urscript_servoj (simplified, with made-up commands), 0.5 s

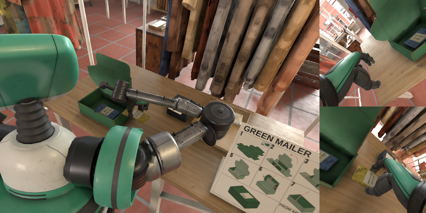R joints 109 57 -89 140 61 -102 103, 428 -162 124, 1 -1 -100, 91 -42 2, 53, tips 14 10 124, 24 78 126, 7 78 125, -10 43 56, -22 42 51. L joints 78 76 -57 107 91 -56 -5, 563 283 139, 11 -7 -99, -83 55 -13, 59, tips 14 -9 124, 24 -84 125, 6 -84 125, -9 -40 66, -22 -39 60. Torso joints 174. Base. Camera -175 -291 714, 75 3 -66, 11 -99 7
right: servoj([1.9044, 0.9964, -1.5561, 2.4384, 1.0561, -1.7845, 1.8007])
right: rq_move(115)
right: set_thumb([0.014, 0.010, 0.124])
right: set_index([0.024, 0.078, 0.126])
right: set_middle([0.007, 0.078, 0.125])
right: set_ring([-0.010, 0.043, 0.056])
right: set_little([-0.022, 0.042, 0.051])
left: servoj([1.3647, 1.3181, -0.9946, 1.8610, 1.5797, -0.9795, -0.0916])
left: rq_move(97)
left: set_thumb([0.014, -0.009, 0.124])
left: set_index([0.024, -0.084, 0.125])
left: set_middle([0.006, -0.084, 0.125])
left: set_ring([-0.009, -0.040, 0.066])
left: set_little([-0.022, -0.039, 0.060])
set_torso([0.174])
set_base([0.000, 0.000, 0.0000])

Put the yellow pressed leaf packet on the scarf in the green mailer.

right: servoj([2.0560, 0.5281, -1.7087, 2.2118, 1.1871, -1.7681, 2.0718])
right: rq_move(153)
right: set_thumb([0.015, 0.025, 0.123])
right: set_index([0.023, 0.071, 0.124])
right: set_middle([0.006, 0.071, 0.123])
right: set_little([-0.021, 0.041, 0.051])
left: servoj([1.3648, 1.3166, -0.9950, 1.8600, 1.5793, -0.9795, -0.0913])
left: rq_move(96)
left: set_index([0.024, -0.083, 0.125])
left: set_little([-0.021, -0.040, 0.060])
set_base([0.000, 0.000, 0.0001])
